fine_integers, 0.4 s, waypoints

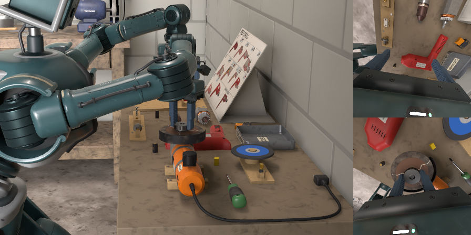R 377 141 915, 1 1 -100, 82 -57 1, 41. L 363 385 966, -1 -1 -100, 100 6 -1, 110. Base. Camera 337 -1363 1367, 2 96 -28, 100 -1 1
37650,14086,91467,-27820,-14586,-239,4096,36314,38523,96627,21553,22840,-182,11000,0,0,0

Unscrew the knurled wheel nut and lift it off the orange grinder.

37450,14088,91667,-28770,-12658,-242,5229,36280,38487,96670,21551,22838,-171,11000,-5,-16,-2
